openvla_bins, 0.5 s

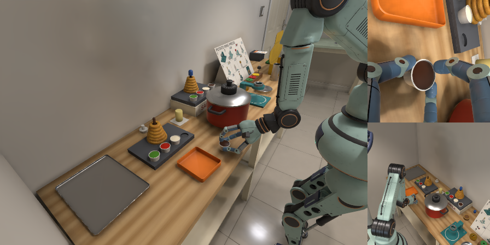R 166 82 775, -77 43 47, -14 -84 53, 33, tips 0 -28 146, 14 8 142, -23 18 146. Base. Camera 545, -5 -83 -55

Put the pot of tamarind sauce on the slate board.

77 97 138 128 128 128 32 128 128 128 128 128 128 128 126 128 128 128 128
